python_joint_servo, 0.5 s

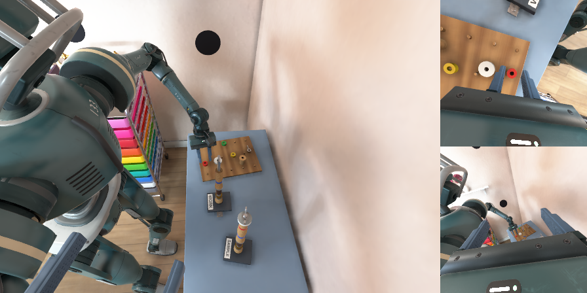R joints 35 47 23 120 -48 84 -17, 318 -230 1358, 13 99 -7, 99 -13 0, 110. L joints 0 74 -44 108 -107 41 -46, 295 328 780, 11 -32 -94, -94 -35 1, 34. Torso joints 476. Camera 427 -281 1626, -7 63 -77, 99 11 0
right.servo_j([0.612, 0.818, 0.402, 2.095, -0.839, 1.462, -0.299])
right.gripper.move(0.110)
left.servo_j([-0.001, 1.288, -0.775, 1.887, -1.874, 0.722, -0.794])
left.gripper.move(0.034)
torso.move(0.476)

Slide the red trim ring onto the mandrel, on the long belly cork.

left.servo_j([0.002, 1.205, -0.798, 1.794, -1.902, 0.707, -0.840])
